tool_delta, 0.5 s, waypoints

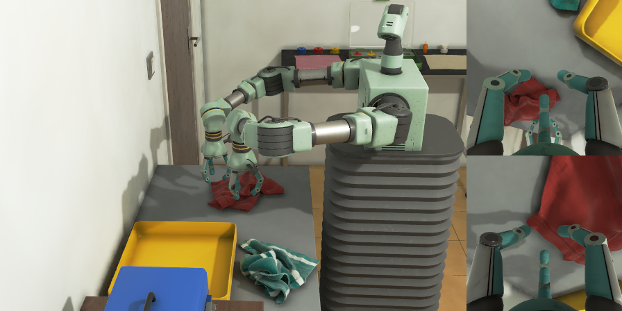R -91 1038 1915, 0 100 0, 33 0 -94, 51, tips 0 -34 146, 29 17 146, -29 17 146. L 6 973 1689, 0 100 0, -59 0 -81, 51, tips 0 33 146, 29 -17 147, -29 -17 147. Base. Camera 1891, -1 45 89, 100 2 0

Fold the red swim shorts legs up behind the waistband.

R505492532500500474501t500500500i500500500m500500500 L500500500500500500499i500500500m500500500 B500500500
